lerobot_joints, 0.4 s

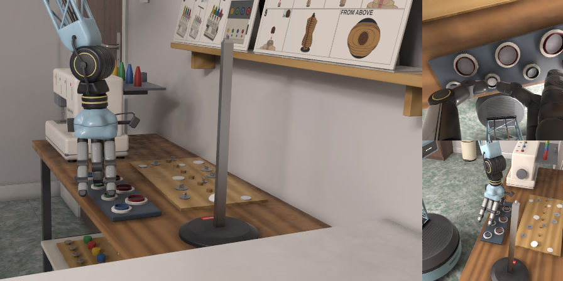R joints -22 49 -22 112 41 23 67, 669 39 33, 5 -1 -100, -15 -99 1, 15, tips 0 -21 158, 30 116 165, 0 17 160, -30 122 160. Torso joints 504. Camera 507 -1286 418, 31 93 -21, 95 -31 4
{"j1.pos": -21.7, "j2.pos": 49.2, "j3.pos": -21.8, "j4.pos": 112.3, "j5.pos": 41.2, "j6.pos": 23.4, "j7.pos": 67.3, "grip.pos": 10, "thumb_x.pos": 0.0, "thumb_y.pos": -20.7, "thumb_z.pos": 158.0, "index_x.pos": 30.3, "index_y.pos": 115.6, "index_z.pos": 164.8, "middle_x.pos": 0.0, "middle_y.pos": 17.2, "middle_z.pos": 160.2, "ring_x.pos": -30.3, "ring_y.pos": 122.0, "ring_z.pos": 159.5, "t1.pos": 503.7}

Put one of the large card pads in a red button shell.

{"j1.pos": -23.2, "j2.pos": 49.5, "j3.pos": -24.1, "j4.pos": 107.1, "j5.pos": 37.8, "j6.pos": 29.3, "j7.pos": 68.3, "grip.pos": 23, "thumb_x.pos": 0.0, "thumb_y.pos": -29.9, "thumb_z.pos": 158.0, "index_x.pos": 30.3, "index_y.pos": 123.6, "index_z.pos": 157.4, "middle_x.pos": 0.0, "middle_y.pos": 27.9, "middle_z.pos": 160.2, "ring_x.pos": -30.3, "ring_y.pos": 124.0, "ring_z.pos": 157.5, "t1.pos": 503.5}
